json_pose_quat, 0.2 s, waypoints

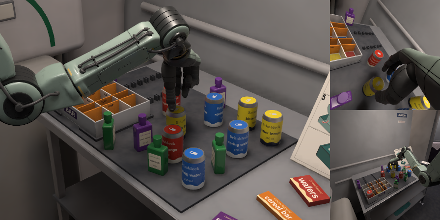R 532 -306 992, 0 0 -100, 99 11 0, 61, tips 19 16 149, 30 96 150, 9 96 150, -13 48 79. Camera -464 -716 1556, 80 36 -49, 40 -91 -1
{"arm": {"position": [0.532, -0.306, 0.992], "rotation": [0.001, 0.669, 0.743, -0.002], "gripper": 0.061, "thumb": [0.019, 0.016, 0.149], "index": [0.030, 0.096, 0.150], "middle": [0.009, 0.096, 0.150], "ring": [-0.013, 0.048, 0.079]}}

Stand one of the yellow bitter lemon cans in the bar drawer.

{"arm": {"position": [0.532, -0.304, 0.971]}}
